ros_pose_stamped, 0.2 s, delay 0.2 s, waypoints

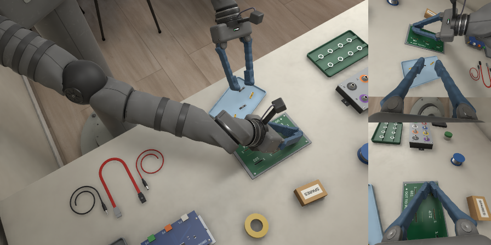R 778 119 29, 46 65 -61, 89 -36 29, 0. L 593 135 99, 59 -44 -68, -39 -89 24, 30. Camera 811 -296 811, -34 31 -89, 78 62 -9
right_pose: {position: {x: 0.7775, y: 0.1190, z: 0.0290}, orientation: {x: -0.708, y: -0.552, z: -0.423, w: 0.126}}
right_gripper: {position: 0.0000}
left_pose: {position: {x: 0.5928, y: 0.1352, z: 0.0990}, orientation: {x: 0.906, y: -0.143, z: 0.353, w: 0.186}}
left_gripper: {position: 0.0302}

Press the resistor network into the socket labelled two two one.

right_pose: {position: {x: 0.7740, y: 0.1172, z: 0.0256}, orientation: {x: -0.710, y: -0.551, z: -0.418, w: 0.130}}
left_pose: {position: {x: 0.5939, y: 0.1355, z: 0.0982}, orientation: {x: 0.906, y: -0.143, z: 0.352, w: 0.186}}
